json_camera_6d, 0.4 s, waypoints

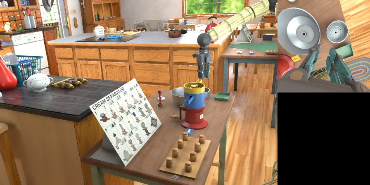R 423 -111 1664, 7 94 32, 92 -18 35, 28. Base. Camera 668, -7 -94 -34
{"arm": {"position": [0.423, -0.111, 1.664], "rotation": [-0.389, -0.272, 0.880, 0.919, -0.184, 0.349], "gripper": 0.028}, "base": [0.000, 0.000, 0.000]}

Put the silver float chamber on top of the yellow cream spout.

{"arm": {"position": [0.473, -0.071, 1.810], "rotation": [-0.743, -0.176, 0.646, 0.667, -0.289, 0.687], "gripper": 0.028}, "base": [0.000, 0.000, 0.000]}
